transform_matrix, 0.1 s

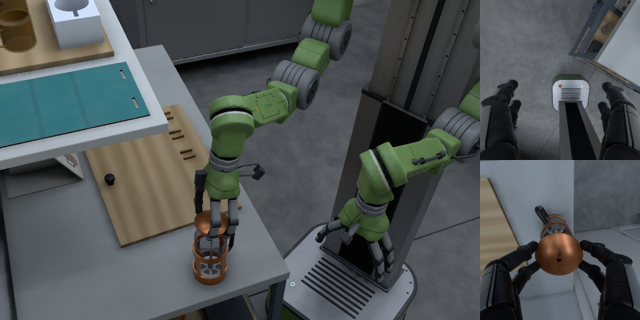R 597 -109 1026, 20 1 -98, 50 86 11, 63, tips 19 -41 147, 18 38 147, -18 38 146, -18 -42 147. L 435 145 987, 1 -2 -100, -2 -100 2, 126, tips 18 74 147, 18 -74 147, -18 -74 147, -18 74 147. Base. Camera 1134 373 1901, -57 -44 -69, -65 76 4
right matrix: -0.844 0.499 0.199 0.597 0.511 0.860 0.012 -0.109 -0.165 0.112 -0.980 1.026; gripper: 0.063; thumb: 0.019 -0.041 0.147; index: 0.018 0.038 0.147; middle: -0.018 0.038 0.146; ring: -0.018 -0.042 0.147
left matrix: 1.000 -0.016 0.014 0.435 -0.015 -1.000 -0.016 0.145 0.014 0.016 -1.000 0.987; gripper: 0.126; thumb: 0.018 0.074 0.147; index: 0.018 -0.074 0.147; middle: -0.018 -0.074 0.147; ring: -0.018 0.074 0.147
base: 0.000 0.000 0.000

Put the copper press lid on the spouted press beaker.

right matrix: -0.847 0.501 0.181 0.597 0.511 0.860 0.011 -0.109 -0.150 0.102 -0.983 1.019; gripper: 0.048; thumb: 0.019 -0.029 0.145; index: 0.018 0.020 0.143; middle: -0.018 0.018 0.143; ring: -0.018 -0.020 0.144
left matrix: 1.000 -0.015 0.015 0.435 -0.015 -1.000 -0.016 0.145 0.015 0.016 -1.000 0.986
